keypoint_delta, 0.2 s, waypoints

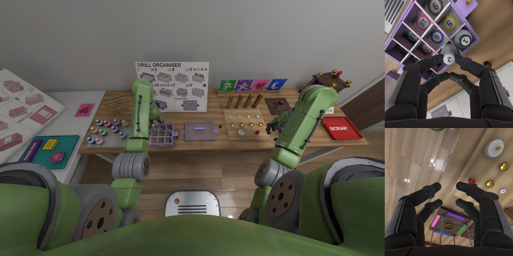R 417 567 313, 0 100 0, -50 0 87, 26, tips 18 -21 146, 18 21 147, -18 21 147, -18 -21 147. L -207 613 413, -1 100 0, -71 -1 70, 15, tips 18 16 146, 18 -16 147, -18 -5 143, -18 7 143. Base. Camera 685, 0 85 52, 100 0 0

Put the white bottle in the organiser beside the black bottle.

R500500500502500496498500504t500500501i500501500m500501500r500499500 L500506500512499489490499511t500488495i501517493m500506498r500494498 B500500500
